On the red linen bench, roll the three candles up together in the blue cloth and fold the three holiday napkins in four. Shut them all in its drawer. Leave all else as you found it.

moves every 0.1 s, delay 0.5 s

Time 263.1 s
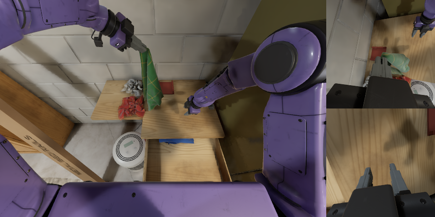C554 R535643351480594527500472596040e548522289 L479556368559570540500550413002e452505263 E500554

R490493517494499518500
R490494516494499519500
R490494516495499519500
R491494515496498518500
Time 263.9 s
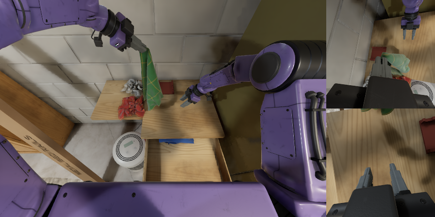C554 R528638363446584507501492600040e562534300 L479556368559570540500550413002e451505263 E500554

R496497507498500509500e507516506
R497498504499500506500e502509503
hold
hold
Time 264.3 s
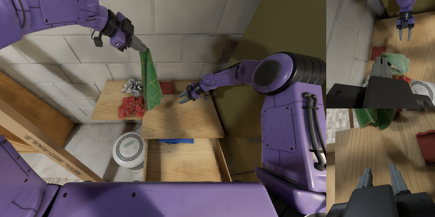C554 R525636367432573503501497600040e569540303 L479556368559570540500550413002e451505263 E500554

hold
hold
L500500499499499503500
L500500498497498505500e504500499
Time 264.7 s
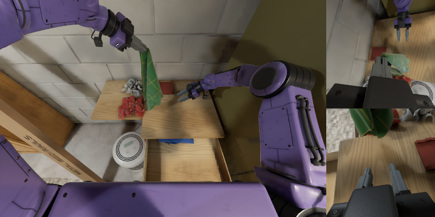C554 R524635370424564500500500600040e572547305 L479556368559570540500550413002e451505263 E500554

L500500497495497509500e504500499
L501501497494496511500e504501500
L500501497493495513500e506502501
L500501496492495514500e507503503
L500501496491494516500e508504505
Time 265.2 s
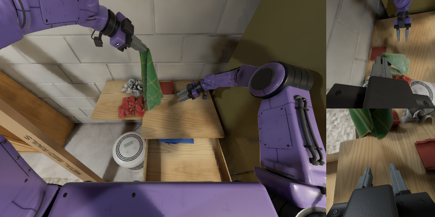C554 R524635370423564500500500600040e572547305 L479556368558571540500550413002e452505263 E500554

L500501495491494516500e509505507
L500501495491494517500e508506509
L500501495491494516500e507507511
L500501496491494516500e505507513
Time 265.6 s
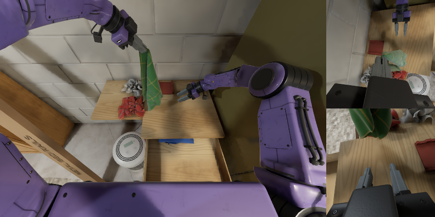C554 R524635370423564500500500600040e572547305 L479556367548579538498544410002e453506263 E500554

L500501496491494515500e504508514
L499501497492495514500e502508515
L500500497493496512500
L500500497495497510500e500507512
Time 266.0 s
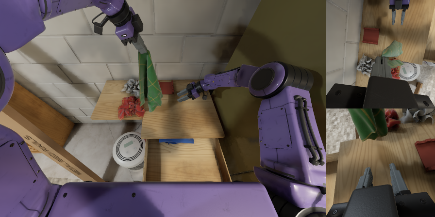C554 R524635370423564500500500600040e572547305 L479556366530590531497534406002e456507265 E500554

L500500497496497508500
L500500498497498505500
hold
hold
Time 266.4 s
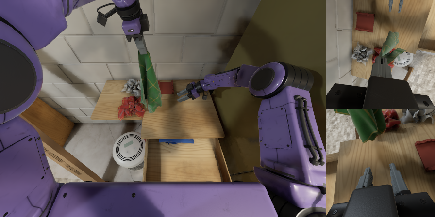C554 R524635370423564500500500600040e572547305 L479557364511597523499523403002e457510269 E500554

hold
hold
hold
hold
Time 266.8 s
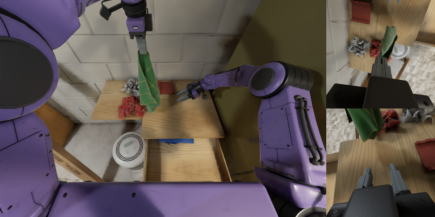C554 R524635370423564500500500600040e572547305 L478557364500598518500518402002e458511272 E500554

hold
hold
hold
hold
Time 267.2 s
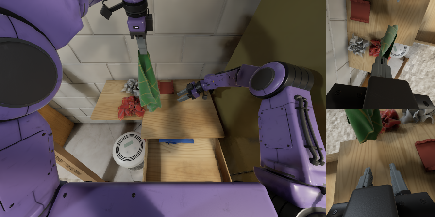C554 R524635370423564500500500600040e572547305 L479557364500598517500517402002e458512273 E500554

hold
hold
hold
hold
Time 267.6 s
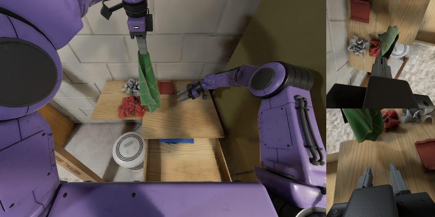C554 R524635370423564500500500600040e572547305 L479557364500598517500517402002e458512273 E500554

hold
hold
hold
hold
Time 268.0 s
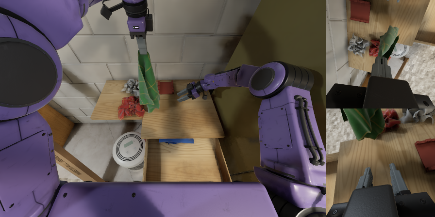C554 R524635370423564500500500600040e572547305 L479557364500598517500517402002e458512273 E500554

hold
hold
hold
hold
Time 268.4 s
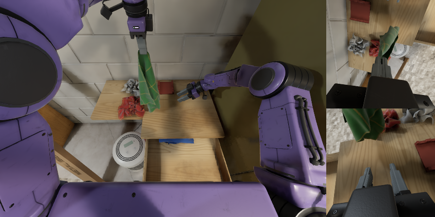C554 R524635370423564500500500600040e572547305 L479557364500598517500517402002e458512273 E500554

hold
hold
hold
hold
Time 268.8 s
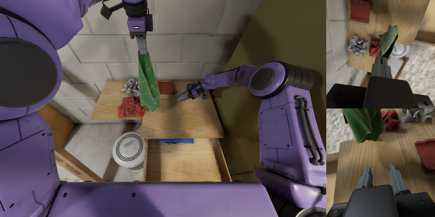C554 R524635370423564500500500600040e572547305 L479557364500598517500517402002e458512273 E500554

hold
hold
hold
hold
